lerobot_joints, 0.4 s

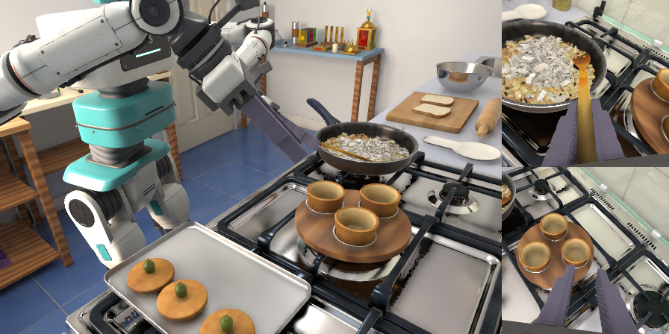R joints 93 54 -70 76 -89 73 -7, 657 -314 264, 56 31 -77, 49 -87 0, 30. L joints 90 6 -102 94 -145 92 129, 599 8 126, 81 19 -56, 42 -85 32, 17. Torso joints 381. Base. Camera 811 -785 493, -38 80 -47, 91 42 -3
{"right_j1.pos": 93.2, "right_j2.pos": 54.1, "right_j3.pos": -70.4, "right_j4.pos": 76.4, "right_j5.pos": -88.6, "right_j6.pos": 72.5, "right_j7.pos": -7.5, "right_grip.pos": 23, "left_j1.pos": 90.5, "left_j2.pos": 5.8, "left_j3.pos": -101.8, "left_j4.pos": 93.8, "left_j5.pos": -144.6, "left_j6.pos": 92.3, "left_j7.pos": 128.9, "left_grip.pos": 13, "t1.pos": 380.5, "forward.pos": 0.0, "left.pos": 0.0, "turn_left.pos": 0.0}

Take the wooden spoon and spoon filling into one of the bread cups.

{"right_j1.pos": 93.2, "right_j2.pos": 54.1, "right_j3.pos": -70.4, "right_j4.pos": 76.5, "right_j5.pos": -88.6, "right_j6.pos": 72.5, "right_j7.pos": -7.5, "right_grip.pos": 23, "left_j1.pos": 98.1, "left_j2.pos": 14.5, "left_j3.pos": -93.3, "left_j4.pos": 104.6, "left_j5.pos": -131.7, "left_j6.pos": 95.4, "left_j7.pos": 117.4, "left_grip.pos": 0, "t1.pos": 380.6, "forward.pos": 0.3, "left.pos": -0.1, "turn_left.pos": 0.0}
